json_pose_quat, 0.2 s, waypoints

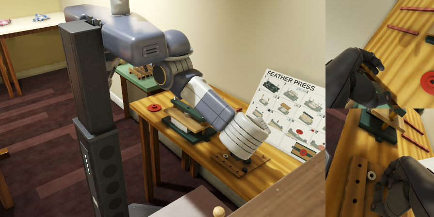R 347 -267 29, 0 0 -100, 34 94 0, 8, tips 18 30 107, 18 62 108, 6 44 66, -10 40 59, -21 40 53. L 370 372 203, 0 0 -100, -91 42 0, 44, tips 15 -17 124, 24 -76 125, 6 -77 125, -10 -41 66, -21 -39 59. Base. Camera -395 -868 807, 48 72 -51, 82 -57 -3
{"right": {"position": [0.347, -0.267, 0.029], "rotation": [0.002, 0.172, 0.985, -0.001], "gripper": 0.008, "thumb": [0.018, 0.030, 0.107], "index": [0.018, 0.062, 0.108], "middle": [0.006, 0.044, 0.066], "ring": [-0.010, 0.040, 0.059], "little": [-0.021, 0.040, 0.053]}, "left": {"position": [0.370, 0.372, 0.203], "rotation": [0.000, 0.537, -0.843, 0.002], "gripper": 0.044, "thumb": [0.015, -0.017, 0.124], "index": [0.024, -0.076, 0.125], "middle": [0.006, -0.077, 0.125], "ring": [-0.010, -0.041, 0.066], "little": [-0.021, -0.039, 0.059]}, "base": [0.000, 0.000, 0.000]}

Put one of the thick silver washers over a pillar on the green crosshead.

{"right": {"position": [0.348, -0.232, 0.066], "rotation": [0.001, 0.171, 0.985, -0.001], "gripper": 0.000, "thumb": [0.017, 0.035, 0.104], "index": [0.019, 0.055, 0.104], "middle": [0.006, 0.044, 0.064], "ring": [-0.010, 0.041, 0.058], "little": [-0.021, 0.041, 0.052]}}
